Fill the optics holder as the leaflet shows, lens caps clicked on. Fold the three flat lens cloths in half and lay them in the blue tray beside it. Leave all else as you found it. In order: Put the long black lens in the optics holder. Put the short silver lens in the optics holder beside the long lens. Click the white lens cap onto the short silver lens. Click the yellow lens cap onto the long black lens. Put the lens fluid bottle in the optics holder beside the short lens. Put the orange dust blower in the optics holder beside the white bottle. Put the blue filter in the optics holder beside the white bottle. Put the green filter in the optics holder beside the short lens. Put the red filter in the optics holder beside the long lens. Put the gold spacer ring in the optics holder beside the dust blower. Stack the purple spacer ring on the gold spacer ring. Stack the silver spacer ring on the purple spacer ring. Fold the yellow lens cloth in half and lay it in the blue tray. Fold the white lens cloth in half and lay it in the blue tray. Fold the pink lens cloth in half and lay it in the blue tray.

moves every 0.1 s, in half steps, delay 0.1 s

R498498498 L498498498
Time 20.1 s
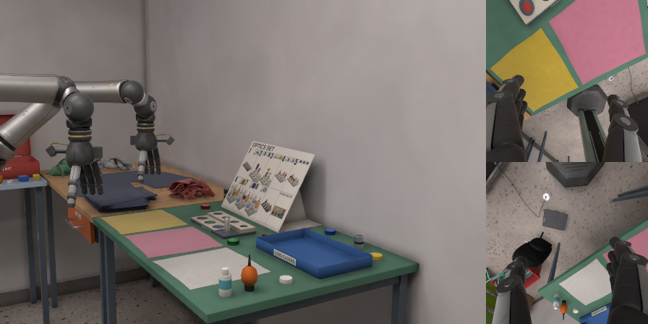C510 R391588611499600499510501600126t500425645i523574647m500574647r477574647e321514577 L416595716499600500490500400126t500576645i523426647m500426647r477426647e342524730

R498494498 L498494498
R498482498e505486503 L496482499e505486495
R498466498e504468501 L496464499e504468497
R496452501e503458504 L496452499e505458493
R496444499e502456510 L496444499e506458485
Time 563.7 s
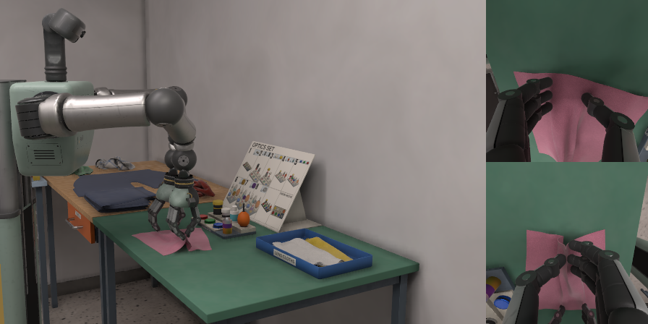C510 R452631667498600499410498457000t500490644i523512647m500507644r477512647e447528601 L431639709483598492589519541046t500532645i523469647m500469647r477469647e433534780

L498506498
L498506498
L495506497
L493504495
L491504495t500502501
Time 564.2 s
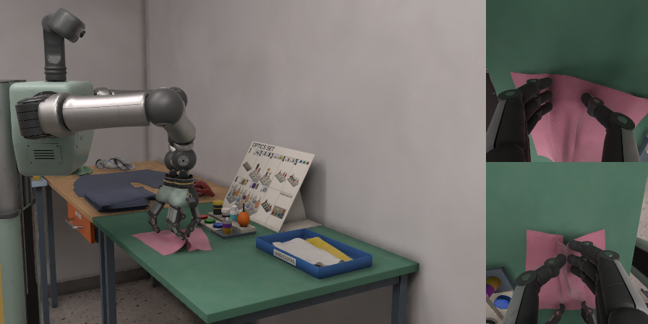C510 R452631667499600499410498457000t500490644i523512647m500507644r477512647e447528601 L431639709484598493589518541046t500532645i523469647m500469647r477469647e433534779

L489504494
L487504494
L485506493
L485506493t500497500
L483506493
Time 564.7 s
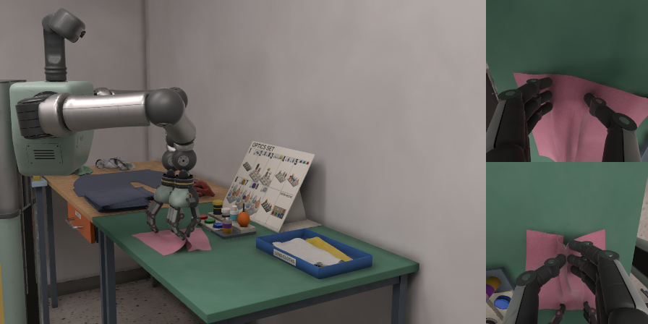C510 R452631667498600499410498457000t500490644i523512647m500507644r477512647e447528601 L429639708485599493589517541051t500538645i523469647m500469647r477469647e433534779

L483506493t500493500
L481506493
L481506493t500492500
L483506493t500491499
L483506495t500491499
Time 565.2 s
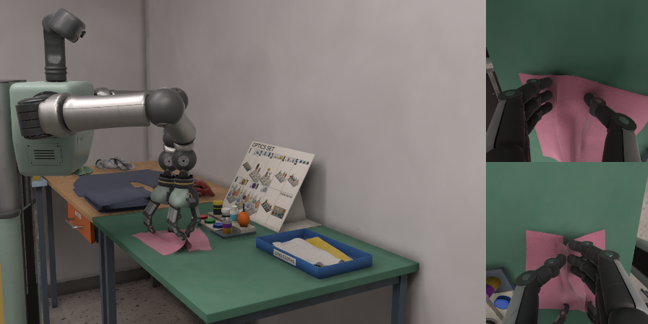C510 R452631667498600499410498457000t500490644i523512647m500507644r477512647e447528601 L427639707485599493590517541049t500536645i523469647m500469647r477469647e434535778

L483506495t500491499
L485506496
L487506496
hold
hold
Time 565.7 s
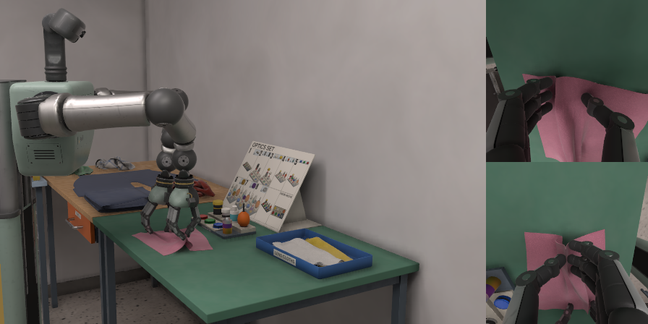C510 R452631667498600499410498457000t500490644i523512647m500507644r477512647e447528601 L425639706485599492590517541045t500532645i523469647m500469647r477469647e434535777

hold
L494504499
L496506501t500495500
L501506504500500502500
L501504506t500497500
L503504506500500500500t500499500
L505504507t500501500
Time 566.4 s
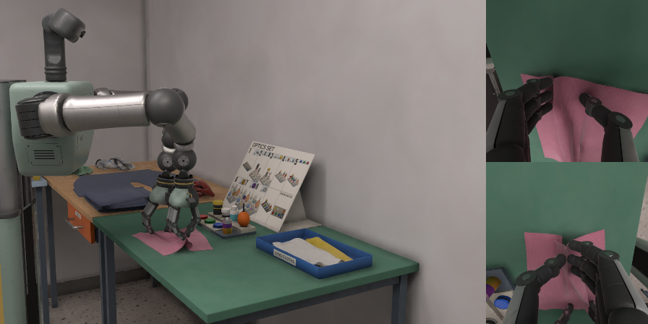C510 R452631667498600499410498457000t500490644i523512647m500507644r477512647e447528601 L427639707485599493590517541041t500527644i523469647m500469647r477469647e434535778

L508504509502498500500t500503501
L510502508502498498500t500506501
L512502508t500508502
R498498500500498500500 L512502508502500498500t500509502
L512502508t500510502
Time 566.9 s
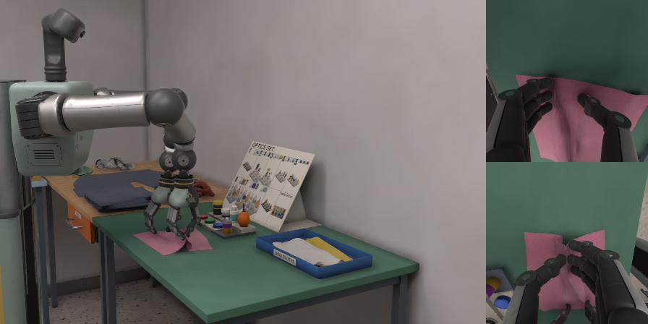C510 R452631667498600499410498457000t500490644i523512647m500507644r477512647e447528601 L429640709486599493590516541039t500526644i523469647m500469647r477469647e433535779

L510502508t500511502
L509504507t500512502
L507504505502500498500t500512502
L505504505t500513502
Lt500514502
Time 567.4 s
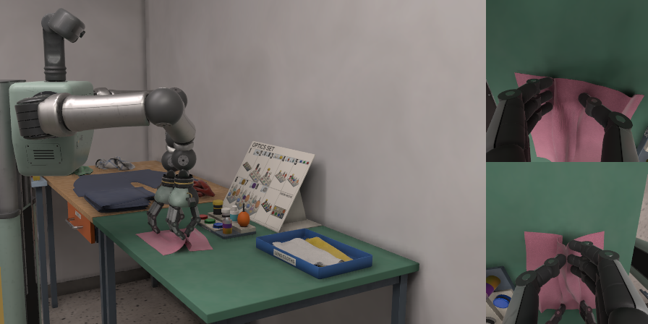C510 R452631667499600499410498456000t500490644i523512647m500507644r477512647e447528601 L431640710488599494590514541042t500528644i523469647m500469647r477469647e433534779

L503504504500498500500
R500500500 Lt500514501
Lt500514501
Lt500514501
hold
hold
